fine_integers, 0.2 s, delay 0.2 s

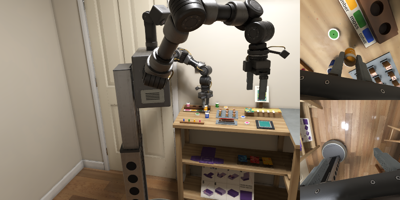R 441 -456 1334, 0 0 -100, 0 -100 0, 110. L 421 493 925, 0 1 -100, 88 48 0, 27. Base. Camera 116 -1307 1611, -7 94 -32, 100 5 -8
44083,-45636,133360,-31416,-7,10,11000,42064,49336,92493,-15977,-27041,-89,2733,0,0,0

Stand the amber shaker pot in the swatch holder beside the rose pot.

43981,-45570,133425,-31420,-7,-8,11000,37396,57619,94467,-15958,-27041,-65,2390,-6,0,-4
